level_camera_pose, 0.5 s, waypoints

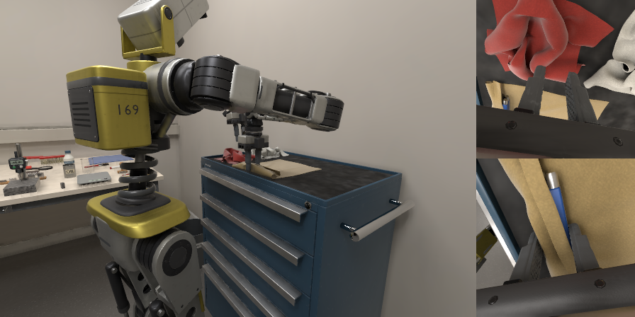R 58 202 836, 0 100 0, 83 0 56, 32. L 13 122 1066, 10 99 -14, 82 0 57, 25. Base. Camera 614, 0 20 98, 100 0 0
R514550459500600500583500556032 L503531517510599486582500557025 B500500500

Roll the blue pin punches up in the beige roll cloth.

R514550459500600500583500556046
